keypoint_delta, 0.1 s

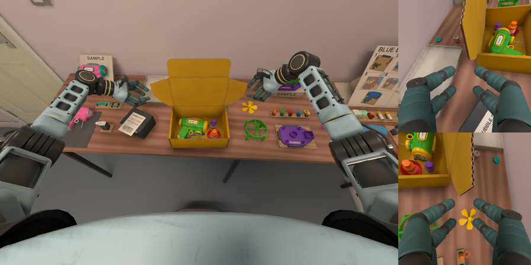R 238 518 506, -44 85 29, 13 -26 96, 28, tips 19 -22 131, 19 22 131, -19 22 131, -19 -22 131. L -247 542 503, 72 62 30, 23 19 -96, 29, tips 19 22 131, 19 -22 131, -19 -22 131, -19 22 131. Base. Head 0 60. Camera 710, 0 87 50, 100 0 0

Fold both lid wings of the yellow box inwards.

R489501500500498505499501497t500500501i500500500m500500500r500500500 L512500500498499504500501495t500500500i500500500m500499500r500500500 B500500500
